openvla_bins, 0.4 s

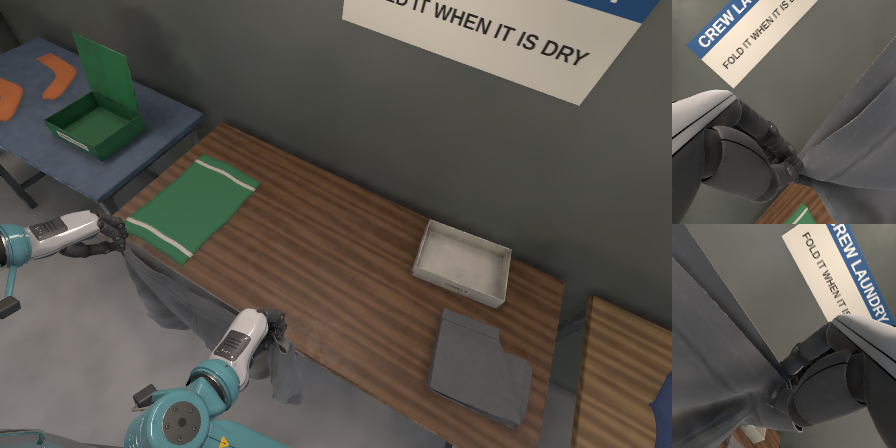R -108 186 596, 28 33 90, 31 -92 24, 0, tips 17 45 122, 22 58 126, 3 55 124. L -399 40 662, 17 32 93, -67 73 -13, 0, tips 13 -47 121, 21 -49 123, 6 -57 126. Base. Camera 1166, 10 -57 -81

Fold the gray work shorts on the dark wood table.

130 128 142 125 127 129 0 128 128 128 128 128 128 128 128 128 132 128 140 125 127 128 0 128 128 128 128 128 128 128 128 128 128 128 128
